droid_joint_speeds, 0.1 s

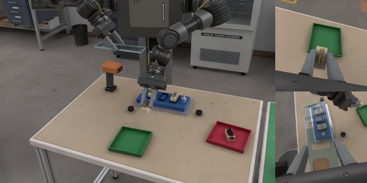R joints 106 40 -84 116 -57 14 -79, 503 -83 258, 15 63 -77, 97 -23 0, 56. L joints 100 15 -115 86 -41 -30 -36, 733 76 111, 74 -17 -65, -22 -98 0, 24. Torso joints 620. Camera 1684 246 744, -84 -18 -51, -18 98 -5

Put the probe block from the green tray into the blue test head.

[0.00, -0.01, 0.00, -0.01, 0.00, 0.00, -0.01, 0.58, 0.10, 0.27, 0.01, 0.97, -0.37, -0.50, 0.56, 1.00, 0.001]
